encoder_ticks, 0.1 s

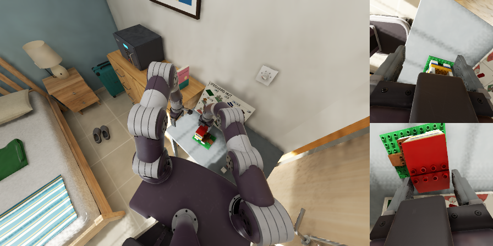R joints -34 86 -15 69 0 40 -133, 497 103 122, 0 1 -100, 23 97 0, 74. L joints 15 28 39 91 0 22 70, 422 287 205, 1 0 -100, 100 -9 1, 94. Torso joints 813. Base. Camera 6 32 935, 48 23 -85, 43 -90 0
1666,3021,1877,2832,2053,2508,533,74,2219,2368,2491,3078,2046,2294,2846,94,813,0,0,2048

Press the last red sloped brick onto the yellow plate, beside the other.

1667,2996,1876,2850,2054,2516,532,74,2219,2369,2491,3078,2046,2294,2846,94,813,0,0,2048
